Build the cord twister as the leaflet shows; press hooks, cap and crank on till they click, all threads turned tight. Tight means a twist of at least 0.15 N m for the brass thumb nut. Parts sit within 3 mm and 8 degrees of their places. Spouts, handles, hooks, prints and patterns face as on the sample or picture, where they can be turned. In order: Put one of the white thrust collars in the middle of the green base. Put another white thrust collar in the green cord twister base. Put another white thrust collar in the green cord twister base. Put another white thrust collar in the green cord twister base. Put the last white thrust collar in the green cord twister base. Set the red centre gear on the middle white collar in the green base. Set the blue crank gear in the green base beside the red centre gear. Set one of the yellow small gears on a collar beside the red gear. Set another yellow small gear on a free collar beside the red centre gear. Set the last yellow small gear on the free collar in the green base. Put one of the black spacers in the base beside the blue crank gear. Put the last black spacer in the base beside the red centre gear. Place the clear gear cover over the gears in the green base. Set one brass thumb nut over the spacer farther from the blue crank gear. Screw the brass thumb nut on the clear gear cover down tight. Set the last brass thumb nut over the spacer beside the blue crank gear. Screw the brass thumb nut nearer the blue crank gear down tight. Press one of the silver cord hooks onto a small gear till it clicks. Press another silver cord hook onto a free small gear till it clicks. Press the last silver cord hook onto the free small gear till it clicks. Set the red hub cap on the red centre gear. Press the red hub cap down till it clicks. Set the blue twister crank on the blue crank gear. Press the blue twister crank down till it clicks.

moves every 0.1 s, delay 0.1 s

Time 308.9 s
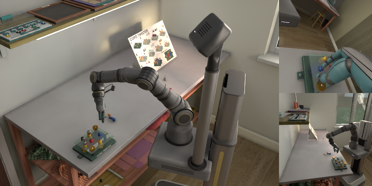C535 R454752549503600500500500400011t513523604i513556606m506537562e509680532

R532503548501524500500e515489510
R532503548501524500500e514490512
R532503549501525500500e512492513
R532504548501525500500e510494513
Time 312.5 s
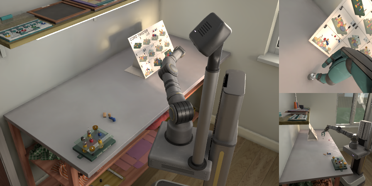C535 R543765687501600500435501576011t513523604i513556606m506537562e538711595

hold
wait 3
R499499499
hold
hold
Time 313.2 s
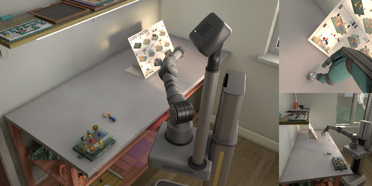C535 R543765687501600500435501576011t513523604i513556606m506537562e538711595

hold
R500504499500499500500
R501510499500498500500
R502517499
R501521499
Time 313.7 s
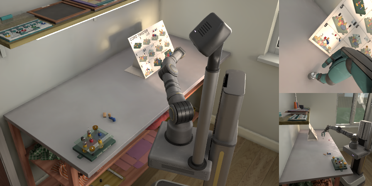C535 R543767687501600500434501575011t513523604i513556606m506537562e538712595

R501519499500499501500
R500515499
hold
hold
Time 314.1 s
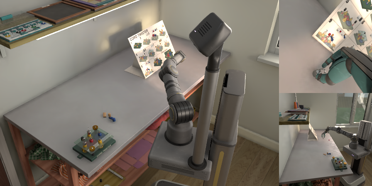C535 R543773687500600500433500574011t513523604i513556606m506537562e538714596

hold
hold
Rt500504500i501493499
hold
Rt500504500
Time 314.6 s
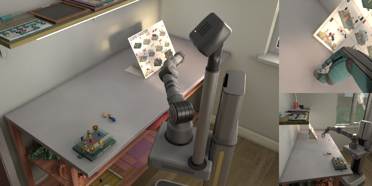C535 R543773686500600500433500574006t513525604i513551605m506537562e538714596

Rt500504500i500496500
Rt500504500i500497500
Rt500504500i500497500
Rt499504500i500496500
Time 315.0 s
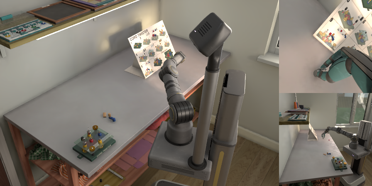C535 R543773686500600500433500574000t513530604i514547605m506537562e538714596

Rt499504500i500496500
Rt500504500i501496500
Rt500502499i500498499
Rt501505498i501495498m500500498
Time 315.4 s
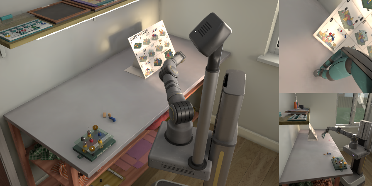C535 R543773686500600500433500574000t513532605i514545606m506537562e538714596

Rm500500497
Rt501507498i501494498
Rm500500497
Rm500500497
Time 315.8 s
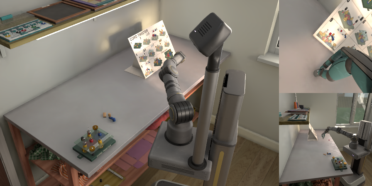C535 R543773686500600500433500574000t513532604i514545605m506537559e538714596

hold
R499496500
R498489498e495497498
R493482489500502499500
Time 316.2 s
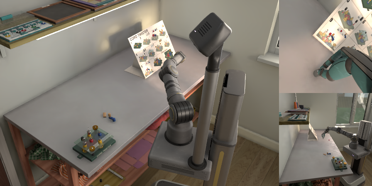C535 R543772686500600500433500574000t513533604i514545605m506537557e538714595

R483479473500506499500
R473480457501509500500
R467485445500511500500
R465490440500512500500e451455446
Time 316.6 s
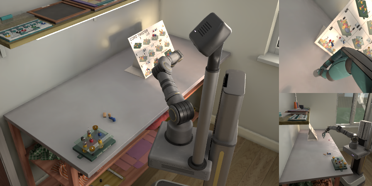C535 R536766675500600501440499580000t513533604i514545605m506537557e524701586

R464493438499512500500e458461442
R464493438499512500500e465465438
R464493438499512500500
R464494438499512500500
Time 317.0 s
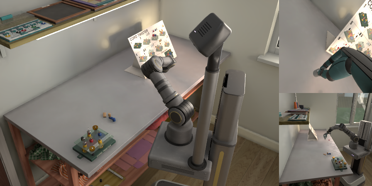C535 R523763652500600501453499588000t513533604i514545605m506537557e512688565

R464494438499512500500e487474430
R465494439499513500500e491480428
R465494439499513499500e491489426
R464494440499513499500e491499424
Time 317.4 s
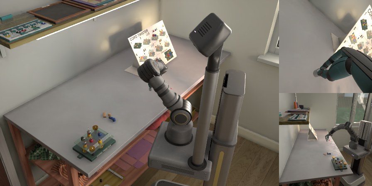C535 R513761634500600500465500594000t513533604i514545605m506537557e509680542

R464494440500512499500e487512420
R464493440500512500500e486526417
R464492440500512500500e488539415
R464492440500512500500e495549417
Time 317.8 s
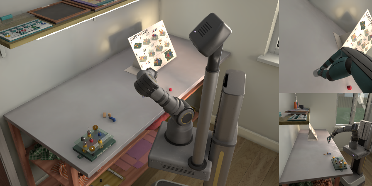C535 R502759613501600500479500598000t513533604i514545605m506537557e505687515

R464493440500512500500e503556422
R464493440500513500500
R464493440500513500500
R464493440499513500500
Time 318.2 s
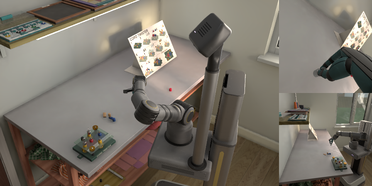C535 R490757593500600501493499600000t513533604i514545605m506537557e508705490

R464494441499512500500
R464494441499512500500e523541470
R464494440499512500500e520536478
R464494440499513499500
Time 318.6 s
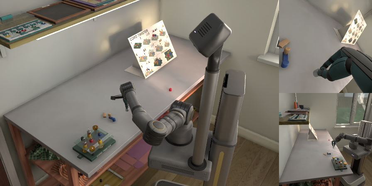C535 R478755573500600501507499600000t513533604i514545605m506537557e516720478

R464494440499513499500
R464494440500513499500
R464494440500512500500e504511497
R464494440499512500500e497509501
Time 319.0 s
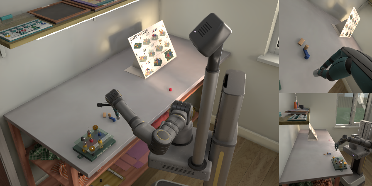C535 R465752549500600502523499597000t513533604i514545605m506537557e520726475

R464494440499512500500
R464495441499513499500
R464497441499513499500e486490509
R468501449499511499500e486483510
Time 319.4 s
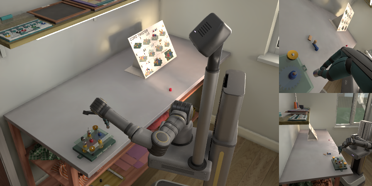C535 R455751532500600502535498594000t513533604i514545605m506537557e517727476

R476507461499508500500e490481508
R485509476498505500500e494484506
R492507489
hold
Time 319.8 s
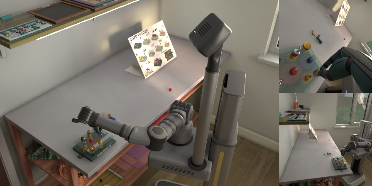C535 R449753521501600500543499590000t513533604i514545605m506537557e515722478

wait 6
R500500502
hold
hold
R499502501502499498500
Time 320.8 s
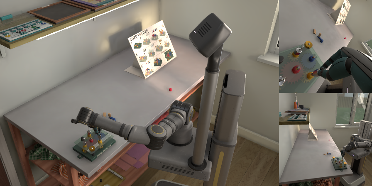C535 R449753521501600500543500590000t513533604i514545605m506537557e515721478

R498505500504498496500
R498508500504498496500
R499509500503499497500
R500511501
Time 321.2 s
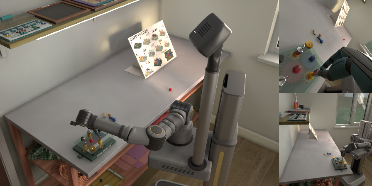C535 R448755521504600504541495591000t513533604i514545605m506537557e514723479

R500512501500500499500
R500510501
hold
R500502501
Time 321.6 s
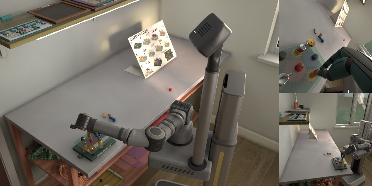C535 R448758521505600504541494591000t513533604i514545605m506537557e514724479

hold
hold
R500504501500503500500
R500507501500506500500
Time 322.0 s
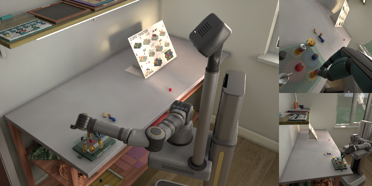C535 R448758521505600504541494591000t513533604i514545605m506537557e514724479

R500510501
R500513501
R499515501
R499517501
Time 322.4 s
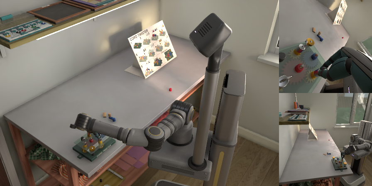C535 R448759521505600504546494589000t512532604i514545605m506537557e512724479

hold
hold
R499517501
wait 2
R500509501t500503499i500497499
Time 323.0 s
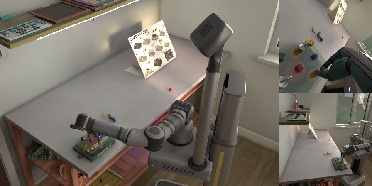C535 R448759521504600505546494589000t512532604i514544605m506537557e512725480

R500502501t500501500i500501500
R499500501t500499500e501494500
Rt500498500i500502500e502492500
R500500501t500497500i500502500
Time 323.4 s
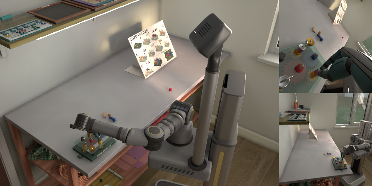C535 R448759521505600504546494589000t512532604i514546605m506537557e512723480

R500498501t500496500i499503500
R500490501t501489500i499509500m500500502
R501479502t501486500i499513500m500499503
R506467509t500490500m500500504
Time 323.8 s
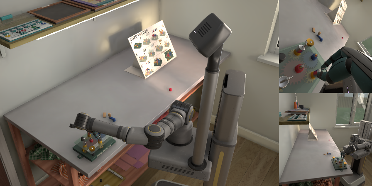C535 R448755521505600504546494589013t513521604i513556605m506536559e513721480

R514460518t500496500m500499503
R525467532499501500500m500500502
R534479544m500500502
R540491552e516493492
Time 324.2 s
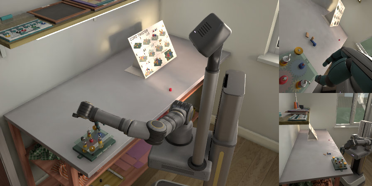C535 R455745529505600503546495589017t513519604i513560605m506536561e516715479

R542497555500500501500e514498492
R543499555
R543500556
R543500556500500500500
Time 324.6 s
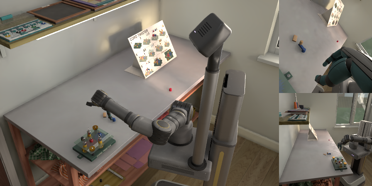C535 R468744547504600502546496589017t513519604i513560605m506536562e520713477

R543501556
R543500556
R543500556500500500500
R543500556
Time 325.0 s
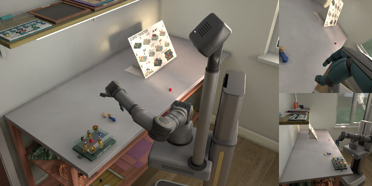C535 R483744566504600502546497589017t513519604i513560605m506536562e519709479

R543500556e484485517
R542500556e482484521
R542500556e480481526
R543500556500500501500e480476532
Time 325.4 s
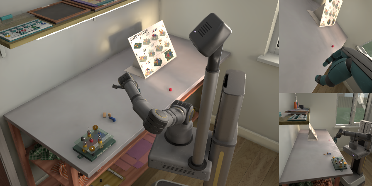C535 R497744584504600501546497589017t513519604i513560605m506536562e513703486

R543500556e481473538
R543500556
R543500556
R543500556
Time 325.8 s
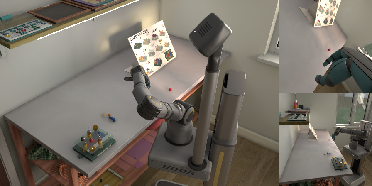C535 R511744603503600500546499589017t513519604i513560605m506536562e507693500

R542499557
R542500557500500501500
R542499557
R543499556
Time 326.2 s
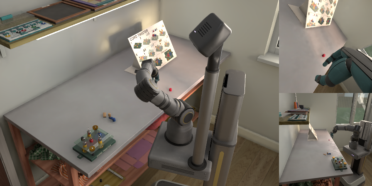C535 R525745621502600499546500589017t513519604i513560605m506536562e507683520

R543499556
R543499557
R542502556
R540511554501500501500
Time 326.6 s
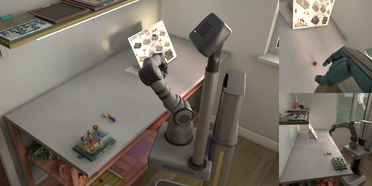C535 R539745639502600499546500589017t513519604i513560605m506536562e512678541

R537523549
R529539538
R520550526
R510549514
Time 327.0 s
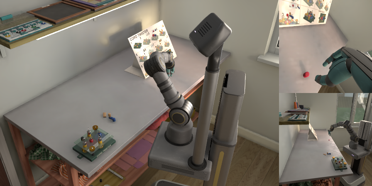C535 R549756653501600499546500589017t513519604i513560605m506536562e517680559

R504540507
R501524502500500500500
R500512500
hold
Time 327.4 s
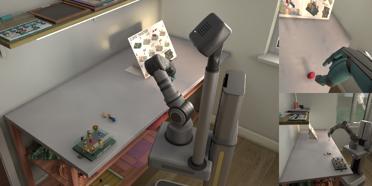C535 R550766655501600499546500589017t513519604i513560605m506536562e517683565

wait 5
R499500500
hold
hold
R500506500500500501500
R501513500501500501500
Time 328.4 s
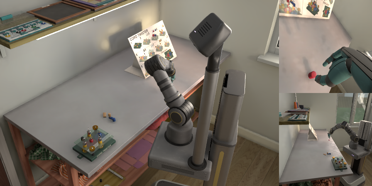C535 R550767655501600499546500589017t513519604i513560605m506536562e517683565

R501522500
R501526499501500501500
R500523500
R500517500
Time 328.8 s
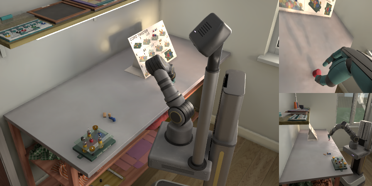C535 R551775655500600500546500589017t513519604i513560605m506536562e519685568

R500509500
R500504500
hold
hold
